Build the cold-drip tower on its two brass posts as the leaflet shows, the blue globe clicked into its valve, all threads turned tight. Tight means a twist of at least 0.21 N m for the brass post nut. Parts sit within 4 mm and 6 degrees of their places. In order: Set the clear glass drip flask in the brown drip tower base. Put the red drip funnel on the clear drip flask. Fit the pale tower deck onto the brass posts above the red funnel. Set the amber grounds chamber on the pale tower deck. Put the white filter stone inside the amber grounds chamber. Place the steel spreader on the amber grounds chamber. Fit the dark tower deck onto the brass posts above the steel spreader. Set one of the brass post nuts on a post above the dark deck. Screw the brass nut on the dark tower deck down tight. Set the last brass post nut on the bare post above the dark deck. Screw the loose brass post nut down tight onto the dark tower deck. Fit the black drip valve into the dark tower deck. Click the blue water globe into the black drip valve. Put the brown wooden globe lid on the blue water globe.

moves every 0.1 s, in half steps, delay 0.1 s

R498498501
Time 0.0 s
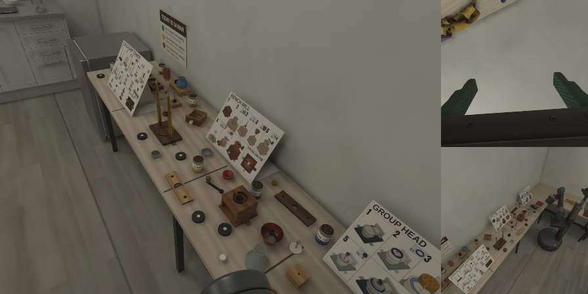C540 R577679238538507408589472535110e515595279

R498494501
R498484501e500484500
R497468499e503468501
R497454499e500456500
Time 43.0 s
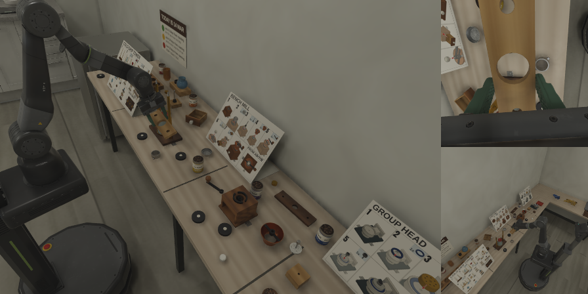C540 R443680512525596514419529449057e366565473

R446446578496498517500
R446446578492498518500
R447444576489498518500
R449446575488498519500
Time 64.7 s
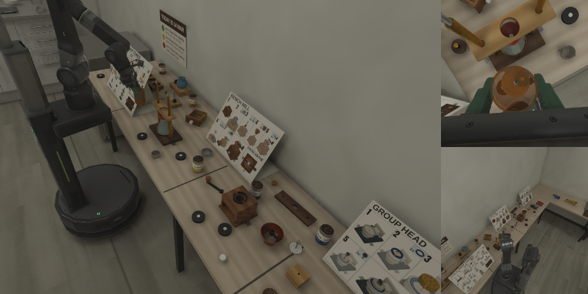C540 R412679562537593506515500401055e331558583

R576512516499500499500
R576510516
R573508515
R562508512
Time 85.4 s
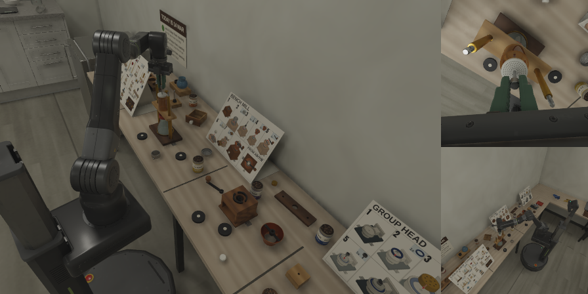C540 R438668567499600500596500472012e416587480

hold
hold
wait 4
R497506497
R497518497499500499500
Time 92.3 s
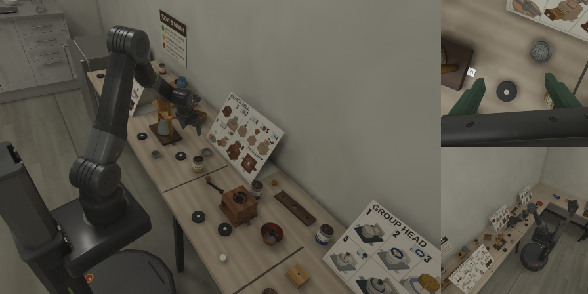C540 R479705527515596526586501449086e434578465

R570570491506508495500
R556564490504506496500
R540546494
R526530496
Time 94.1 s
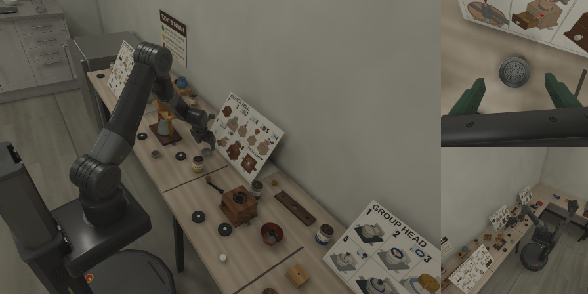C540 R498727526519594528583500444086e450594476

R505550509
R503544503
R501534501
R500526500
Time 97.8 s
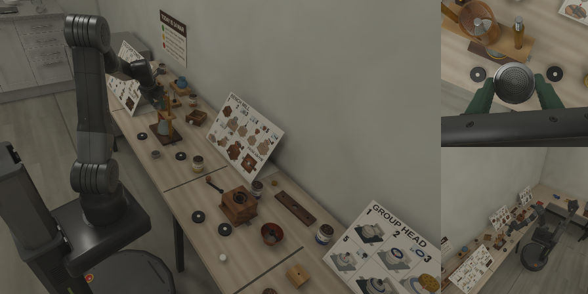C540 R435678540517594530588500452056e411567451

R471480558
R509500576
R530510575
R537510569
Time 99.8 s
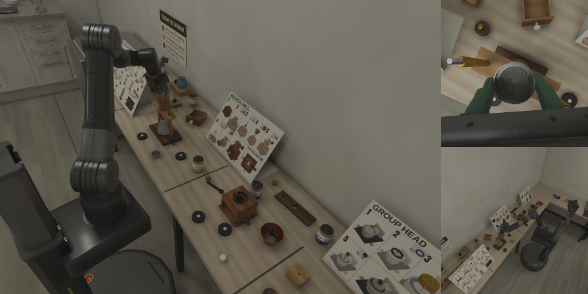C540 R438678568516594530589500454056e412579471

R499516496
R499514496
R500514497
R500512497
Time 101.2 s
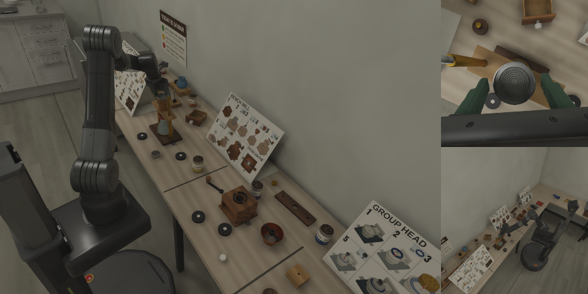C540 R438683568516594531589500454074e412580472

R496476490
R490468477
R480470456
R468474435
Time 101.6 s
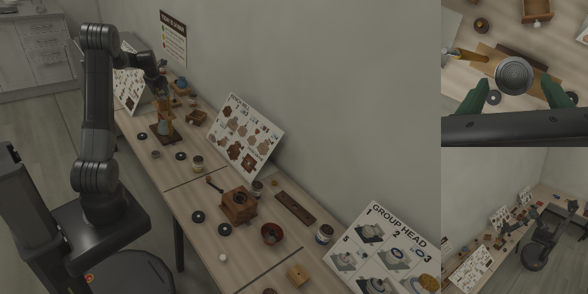C540 R437679565516594531589500454074e411578469

R458478417
R457484413
R460488420
R469490436
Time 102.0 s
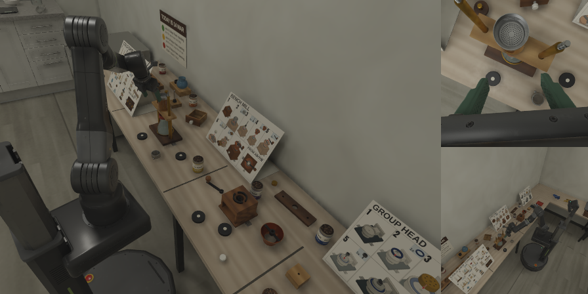C540 R428675548516594531589500454074e408570456

R478492455
R487496471
hold
hold
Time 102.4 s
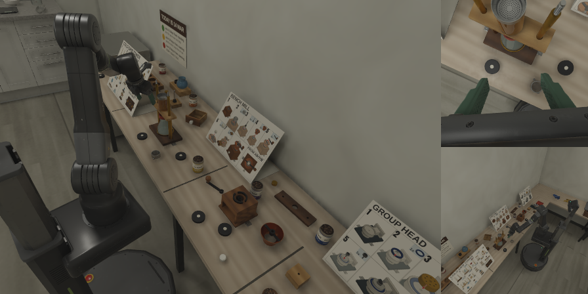C540 R424674540516594531589500454074e406566447

hold
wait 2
R501500499
hold
hold
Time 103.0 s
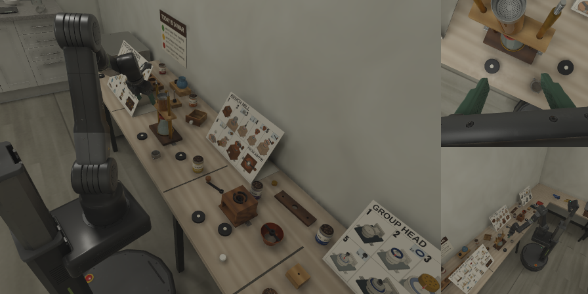C540 R424674540516594531589500454074e406566447

hold
R515500489501504501512
R532504482501510501500
R554508470499518501500
R570512461499524501500
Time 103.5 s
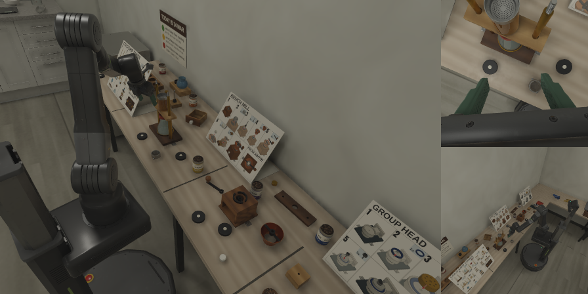C540 R427675538517594531587500451080e408565447

R585516454501530501500
R592518447501532501500
R596518446501532501500
R596516446503534503500
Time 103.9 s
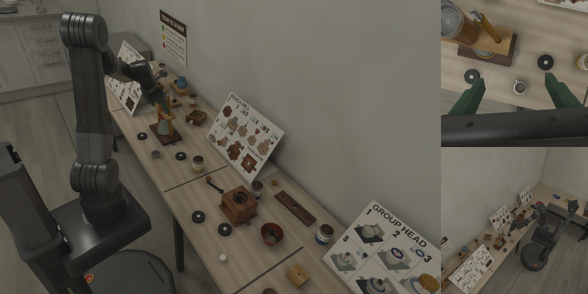C540 R441677531521594527577501437086e413565445

R596516446503534503500
R596518446501532501500
R595518447501532501500
R595518447501534501500
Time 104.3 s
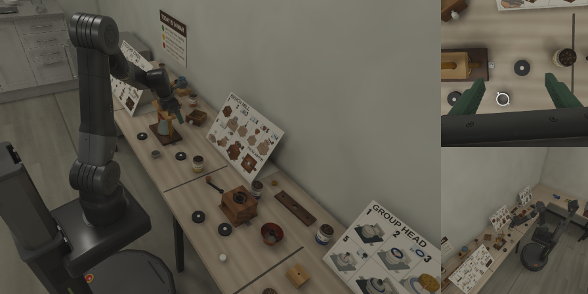C540 R465682518525594523558504418086e420565444

R594516446501534501500
R595516444503532500500
R595516447504532502500
R595516447504532502500
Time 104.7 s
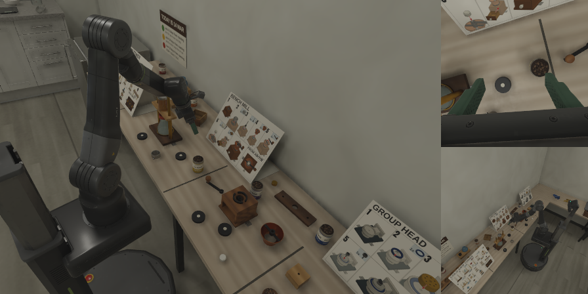C540 R485686507528594518536507407086e428566445

R595516447504532502500
R594516446503532500500
R594516446504532502500
R593514448504532502500
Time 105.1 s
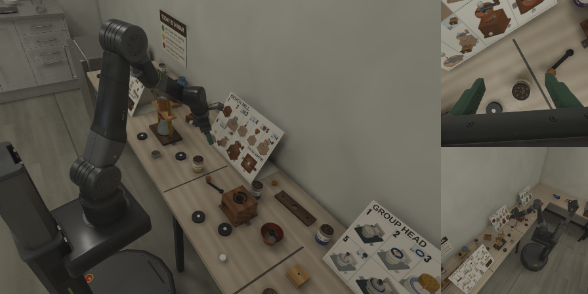C540 R503689497530594514516510402086e439569446

R593514448504532502500
R593514448504532502500
R594514446506532500500
R594514446506532500500
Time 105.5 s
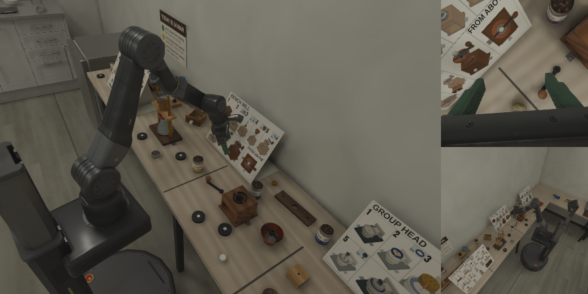C540 R526693485531595509489513402086e451573446

R592514447507532502500
R592516450507530502500
R591516448505530503500
R591516448504532507500
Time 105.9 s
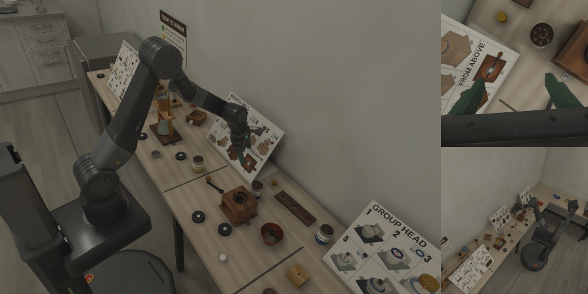C540 R544696475531595507469517407086e464580444

R589518447504532513500
R588520448502530517500
R582522451502530520500
R579524453500530521500
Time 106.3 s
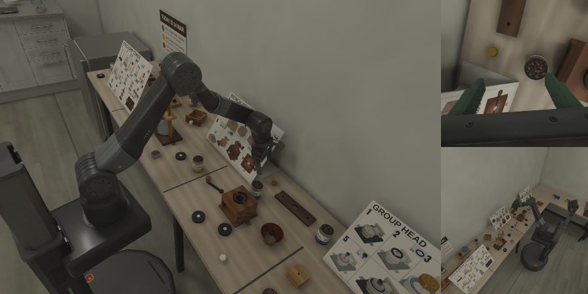C540 R563701464525597503447517417086e479590441

R576532453500528521500
R576540453500528521500
R573552456499524517500
R570560461501518513500
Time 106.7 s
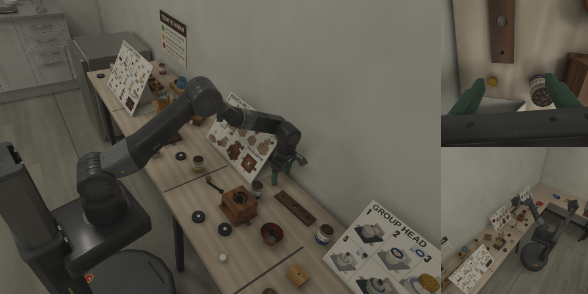C540 R583708453507600500426505433086e497609439

R558562469501510507500
R547558474
R531544483
R520528490
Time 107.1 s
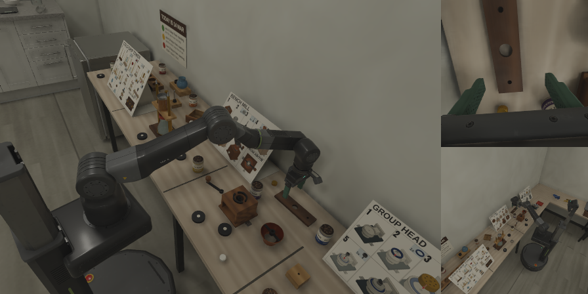C540 R596722445499600500420499439086e509632436

R509512495
hold
hold
hold
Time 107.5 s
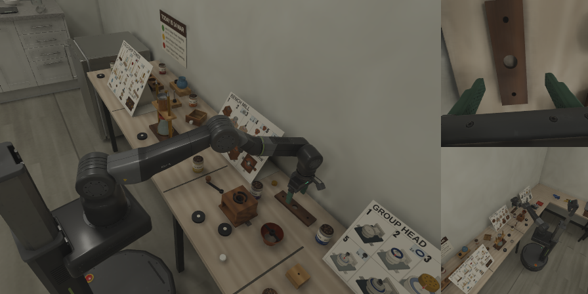C540 R599726444500600500421500439086e511638435

R497498500500502500500
hold
R499508501
R501522504
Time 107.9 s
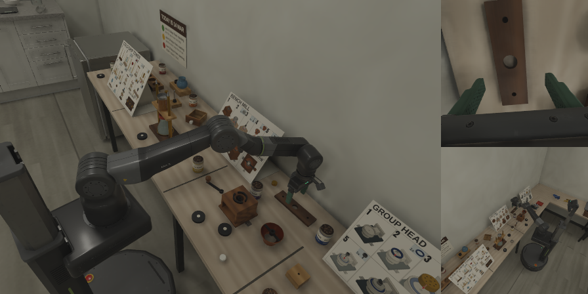C540 R599726444500600500420500440086e511638435

R503538506
R504548504500498500500
R503550503
R501546501
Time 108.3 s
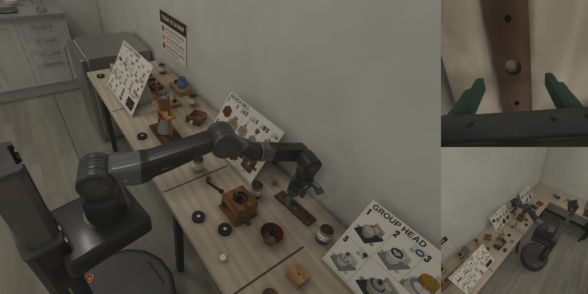C540 R600735445500600500420500439086e513645436

R499534501
R497524500
R497510500
hold
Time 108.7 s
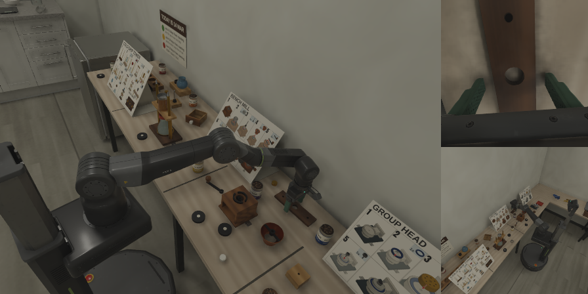C540 R601742445500600500421500439086e514651436

hold
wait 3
R494496503
hold
hold
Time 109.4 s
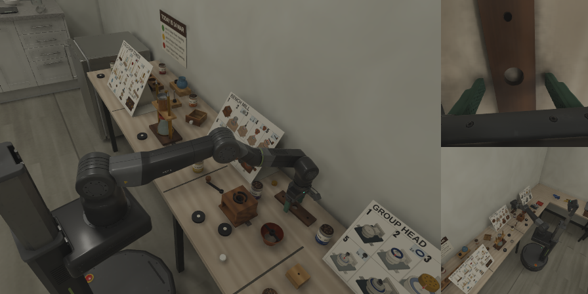C540 R600742445500600500421500439086e514651436

hold
R496498501500500500460
R496498501500500500460
R497498500499500499460
hold
R497496500500500500460
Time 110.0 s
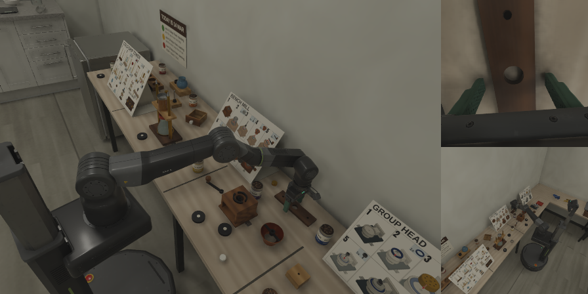C540 R600742445500600500421500439078e513651437

R497496500500500500460
R497498500500500500490
R497498500501500499490
R497498500501500499490
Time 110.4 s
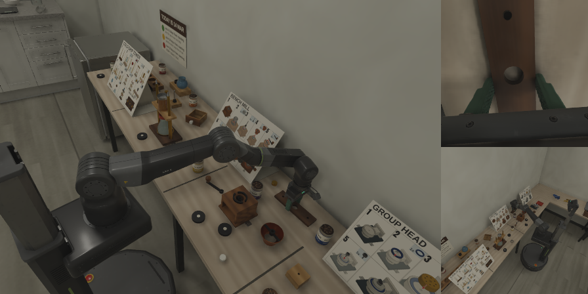C540 R600742445500600499421500439057e513651437

R497498500500500500500
R497490500
R497476500
R496454501
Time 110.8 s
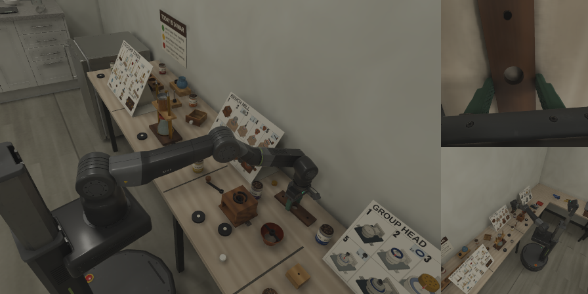C540 R600742445500600500421500439057e513650437

R491430505500500497500
R484410509500500494500
R475398514502500490500
R466396522505500488500
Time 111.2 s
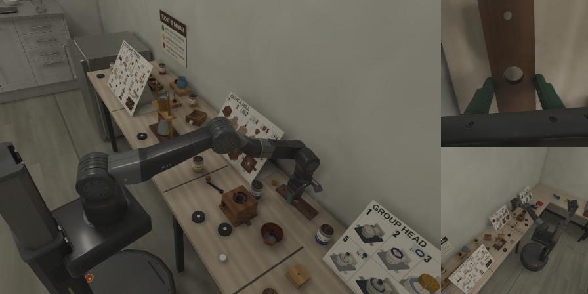C540 R599729446502600500421502439057e511637437

R456400529505502485500
R447406534505502485500
R438416542505500485500
R431426546508500485500
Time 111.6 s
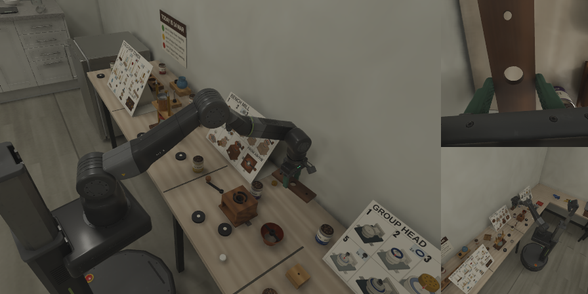C540 R592711451511599503421511440057e499611437

R422438551509500484500
R416448554509502486500
R412458558509502489500
R409464557507500493500
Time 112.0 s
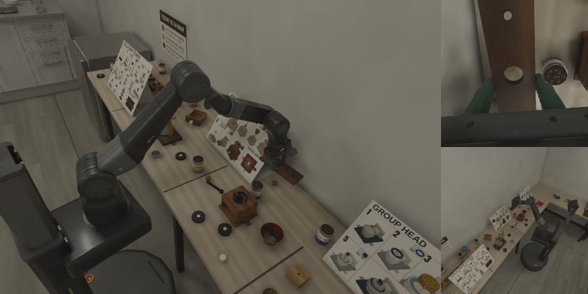C540 R577696461523597509423524441057e482591439

R406468557506500497500
R406470557506500500500
R406472560506500500500
R405472559505500503500
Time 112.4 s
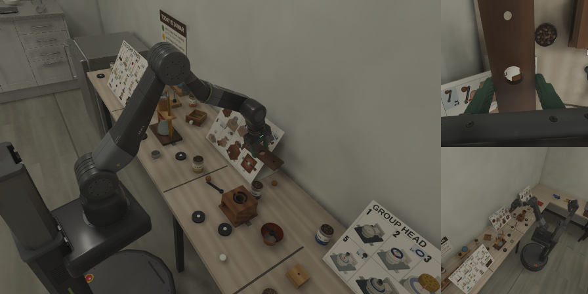C540 R555688475528595514423531444057e467580441

R406472557505500503500
R406474557504500504500
R406474557505500506500
R405472556505500506500
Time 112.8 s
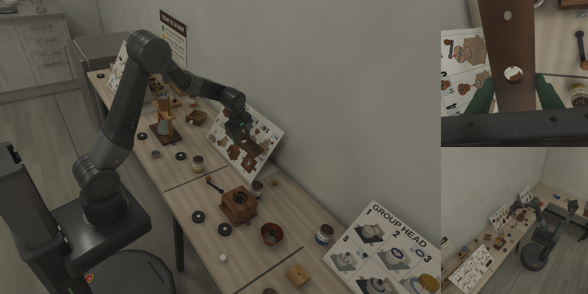C540 R538683486526595517423531445057e453573442

R405472556507500505500
R405472559505498503500
R406472557504498504500
R406472557505500506500
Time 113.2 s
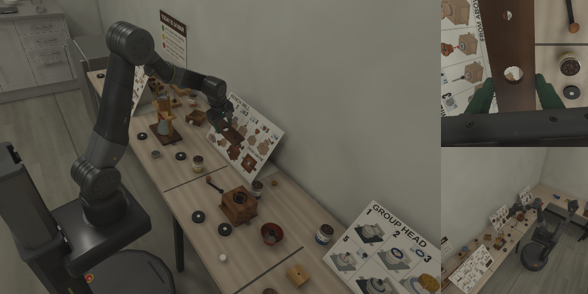C540 R515677500523595521422531446057e441568442

R405472556505500506500
R405470556505500506500
R406470555505500506500
R408470556504500507500
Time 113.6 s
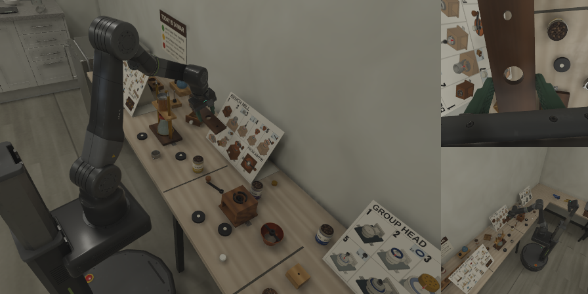C540 R498672511520595524421530447057e431565441

R406470555502500509500
R405472556498500510500
R406472555494500511500
R405474553491500511500
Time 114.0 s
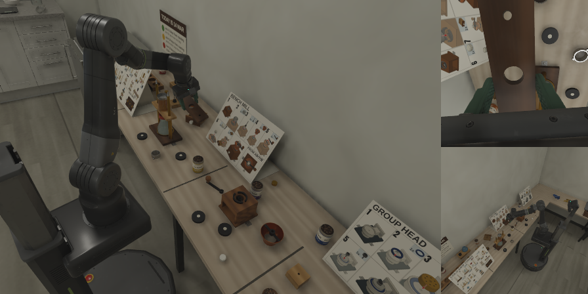C540 R475665525514596525419526447057e424564442

R405476553487500512500
R405478553484500512500
R406480555482500510500
R408482553484500509500
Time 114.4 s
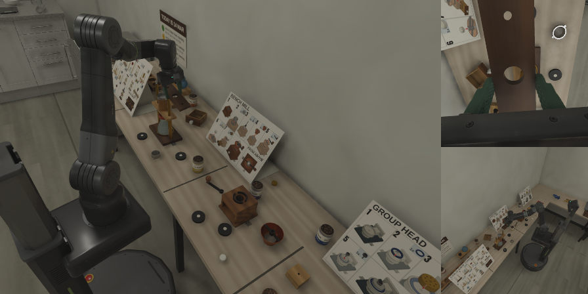C540 R455660537506599515417514446057e419567449

R411484556483500508500
R423490561484500506500
R452502573489500502500
R482510578494502503500
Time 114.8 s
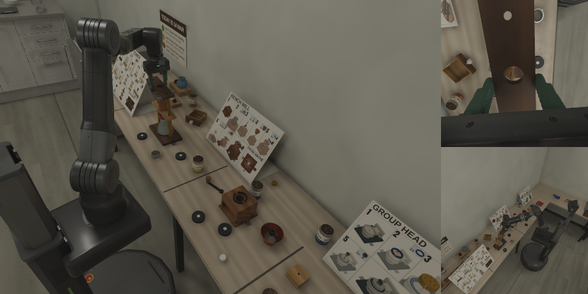C540 R436657550501600503417502445057e414573462

R502514577
R511514566
R509510549
R504506529
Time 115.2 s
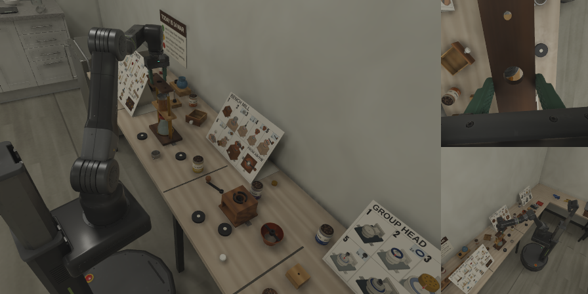C540 R435661566500600499416500446057e414585478

R502502511
hold
hold
hold
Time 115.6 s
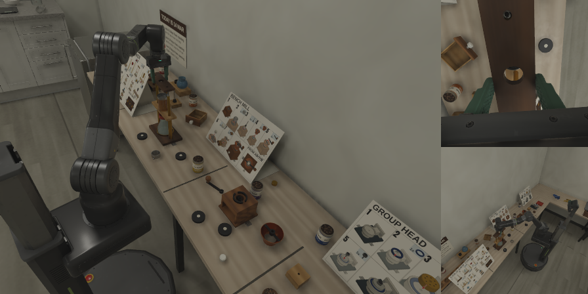C540 R435662571500600500416500446057e415588481

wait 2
R500498494
R502498493
hold
R500496497
hold
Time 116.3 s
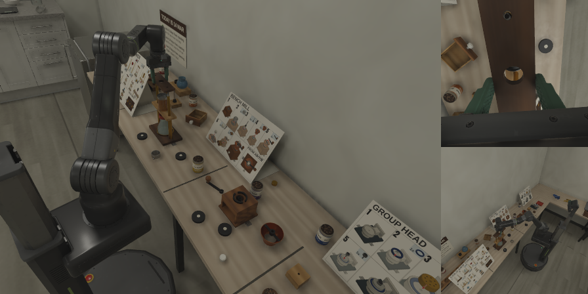C540 R436662570500600500416500446057e415588481

hold
R500506497
R503516497500498500500
R503520497
R500520497
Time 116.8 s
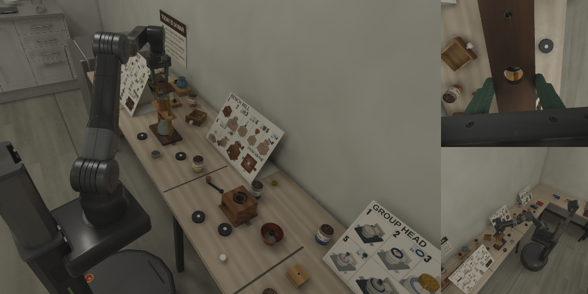C540 R436664570500600500416500445057e415588482

R499520496
R499520496
R500518497
R500518497
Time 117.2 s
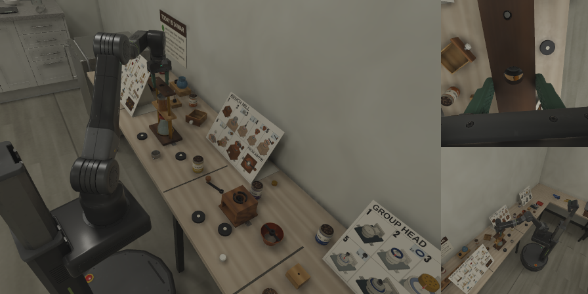C540 R436668570500600500417500445057e415589482

R500512497
hold
hold
R500500497500500500517
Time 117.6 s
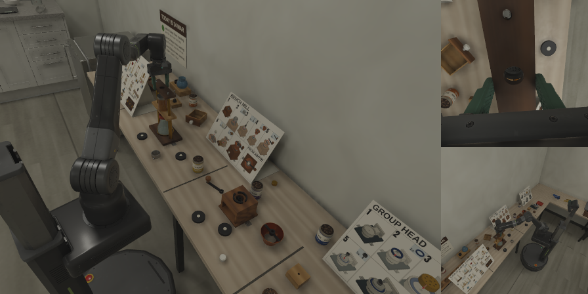C540 R436671570500600500417500445057e415590483

hold
hold
hold
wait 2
R499490496
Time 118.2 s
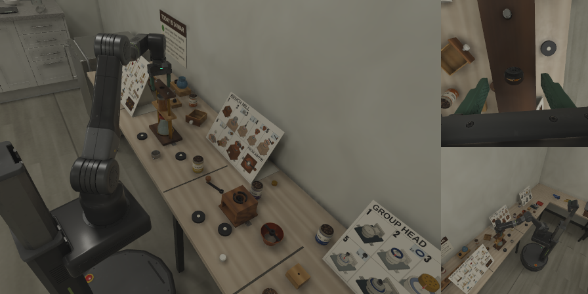C540 R436672571500600500417500445074e415590483

R500478497
R499466493
R498456486
R495454467
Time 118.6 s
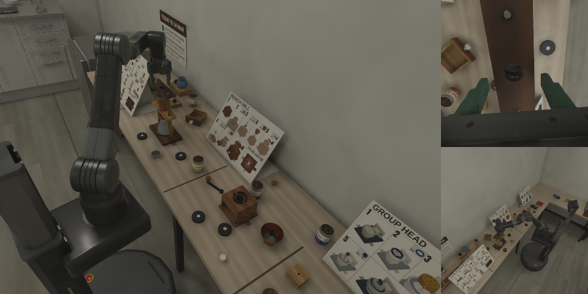C540 R436668570500600500417500445074e415589482

R490466441
R487480423
R486486421
R488490433
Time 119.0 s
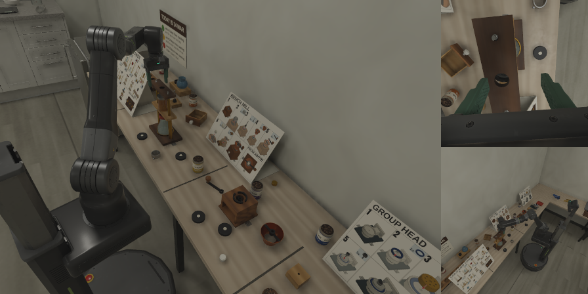C540 R434661560500600500417500445074e414580472

R491492451
R496496469
hold
R500498494
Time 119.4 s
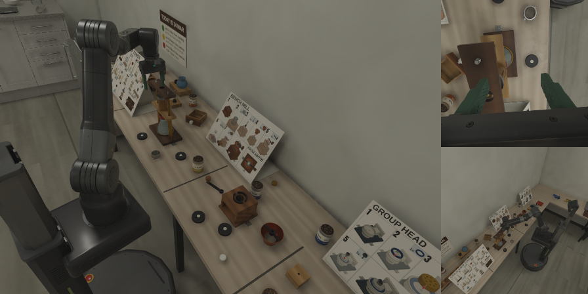C540 R432660549500600500417500445074e413574463

hold
hold
R515500489503494497482
R529502482504488496500
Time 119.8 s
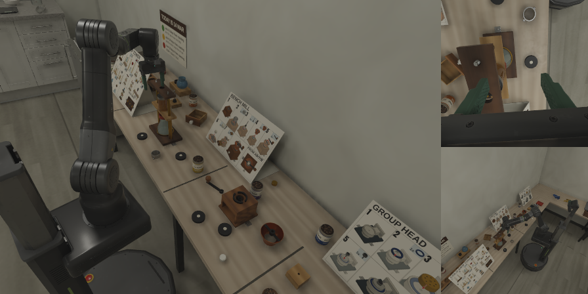C540 R432660549500600500417500445074e413574463

R548502473509480495500
R563504465510472491500
R572510460511468488500
R574514460512468486500
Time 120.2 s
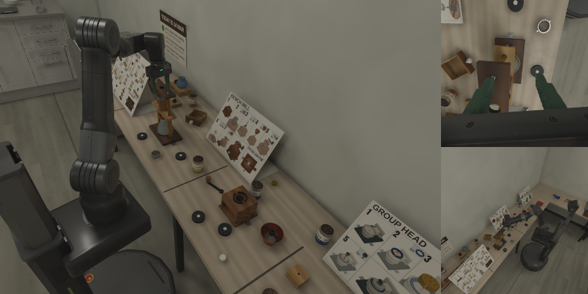C540 R444661543505600506428508432056e415570457

R574518460511470485500
R574520460509470484500
R574522460508470479500
R576522459507470478500
